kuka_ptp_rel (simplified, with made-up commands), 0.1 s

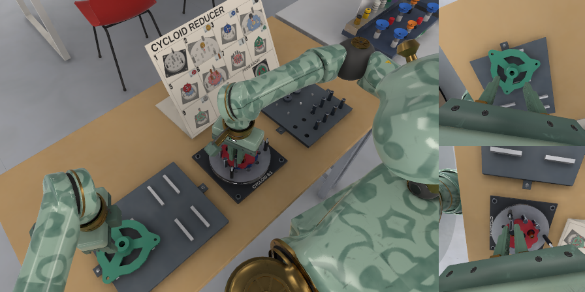R joints 100 -2 -88 92 127 -112 8, 404 90 103, 0 0 -100, 84 54 0, 11. L joints 103 93 -88 125 -126 115 66, 357 430 116, 1 0 -100, 96 -29 1, 50. Torso joints 271. Base. Camera 66 308 754, 50 -25 -83, -48 -88 -2

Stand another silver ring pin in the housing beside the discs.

R: PTP_REL {A1 -0.36, A2 0.33, A3 0.07, A4 0.47, A5 -0.59, A6 0.26, A7 0.00}
R: GRIP(7.7)
